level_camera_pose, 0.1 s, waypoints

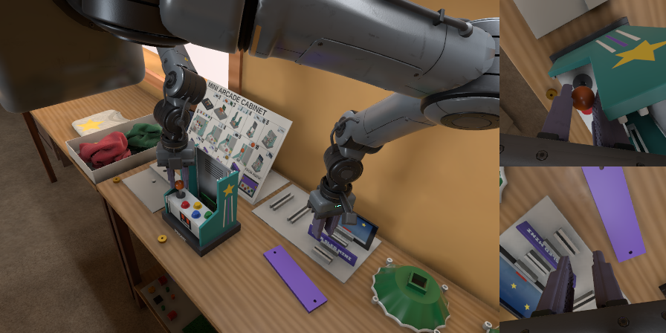R 217 587 529, 0 100 0, -95 0 -32, 25. L -165 576 677, 1 100 0, 99 -1 13, 26. Base. Camera 728, 3 60 80, 100 -6 0
R554647382500600500405500468025 L459644419501600500599499513026 B500500500

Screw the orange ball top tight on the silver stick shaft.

L459644419501600500584499446021
